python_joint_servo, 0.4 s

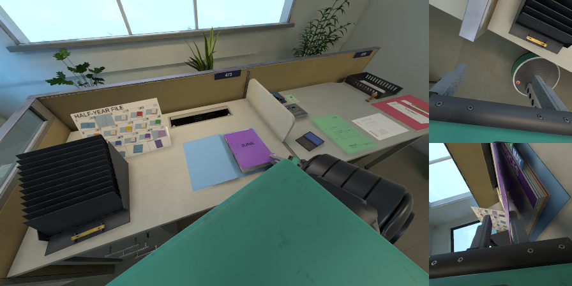R joints -17 0 67 98 -83 84 6, 302 -544 67, 94 30 -16, -17 1 -99, 30. L joints -13 110 19 101 110 -91 17, 481 538 433, 0 0 -100, 0 -100 0, 110. Torso joints 684. Base. Head -34 50. Camera 116 -42 720, 53 -36 -77, -56 -83 0
right.servo_j([-0.302, 0.000, 1.172, 1.716, -1.452, 1.467, 0.107])
right.gripper.move(0.030)
left.servo_j([-0.221, 1.914, 0.328, 1.762, 1.918, -1.596, 0.290])
left.gripper.move(0.110)
torso.move(0.684)
base.move(0.000, 0.000, 0.000)
head.move(-0.593, 0.872)

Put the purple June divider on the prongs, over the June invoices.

right.servo_j([-0.376, 0.052, 1.088, 1.849, -1.698, 1.412, 0.262])
left.servo_j([-0.222, 1.915, 0.329, 1.761, 1.919, -1.596, 0.290])
